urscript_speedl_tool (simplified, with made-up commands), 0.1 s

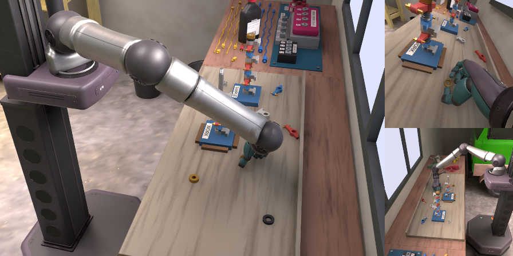R 154 837 983, -31 94 13, 39 0 92, 16, tips 17 25 107, 17 69 108, 6 44 74, -10 40 66, -21 39 60. Base. Camera 864, 0 59 81, 100 0 0

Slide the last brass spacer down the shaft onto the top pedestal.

speedl(in_tool([-0.005, -0.003, 0.015, 0.00, 0.00, 0.00]), a=5)
rq_move(221)
set_thumb([0.000, 0.000, 0.000])
set_index([0.000, 0.000, 0.000])
set_middle([0.000, 0.000, 0.000])
set_ring([0.000, 0.000, 0.000])
set_little([0.000, 0.000, 0.000])
set_base([0.000, 0.000, 0.00])
